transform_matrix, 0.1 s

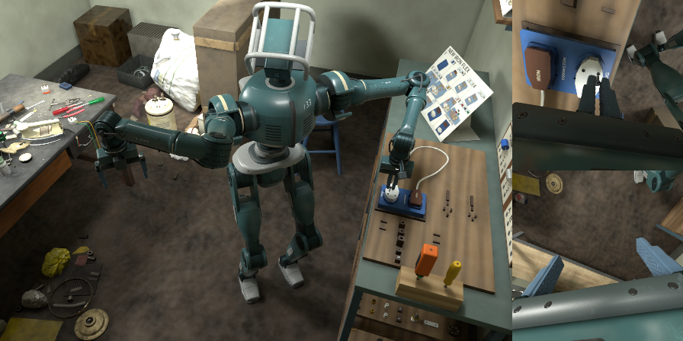R 164 -571 345, 0 0 -100, 0 100 0, 110. L 318 342 122, 1 1 -100, -64 -76 -1, 8. Base. Camera 1164 -519 1253, -68 26 -69, 36 93 0
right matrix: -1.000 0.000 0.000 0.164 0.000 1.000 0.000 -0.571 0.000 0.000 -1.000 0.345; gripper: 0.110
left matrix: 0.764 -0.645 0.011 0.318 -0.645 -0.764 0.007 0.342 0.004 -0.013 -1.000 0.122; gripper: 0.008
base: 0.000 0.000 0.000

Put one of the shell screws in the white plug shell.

left matrix: 0.763 -0.646 0.010 0.318 -0.646 -0.763 0.007 0.342 0.003 -0.012 -1.000 0.114; gripper: 0.000
